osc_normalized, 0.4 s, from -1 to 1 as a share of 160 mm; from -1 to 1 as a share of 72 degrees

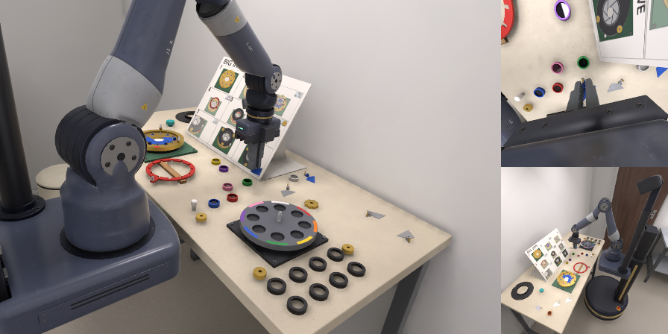R 457 65 75, 0 0 -100, 100 2 0, 8. Base. Camera -108 -571 468, 59 68 -43, 78 -62 9

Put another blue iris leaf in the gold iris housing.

[-0.132, 0.571, 0.057, 0.000, 0.000, 0.000, 1.00, 0.000, 0.000, 0.000]
